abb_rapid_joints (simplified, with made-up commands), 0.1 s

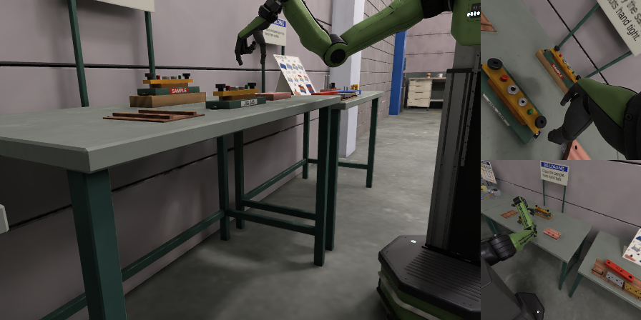R joints 45 42 84 -110 30, 528 -539 1001, -19 -10 -98, 51 -86 -1, 40, tips 16 9 125, 15 84 125, 6 44 74, -10 40 66. Torso joints 648. Base. Camera 1326 275 944, -65 -72 -24, -74 68 -2
MoveAbsJ [44.7,41.9,83.6,-109.7,30.1], v10, fine, tool0;
g_MoveTo 39.7;
Set_thumb [15.6,8.9,124.9];
Set_index [15.2,83.7,125.5];
Set_middle [6.3,43.6,74.3];
Set_ring [-9.8,40.1,65.7];
Set_torso [648.0];
Set_base [0.0,0.0,0.0];

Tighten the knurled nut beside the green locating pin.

Stop;
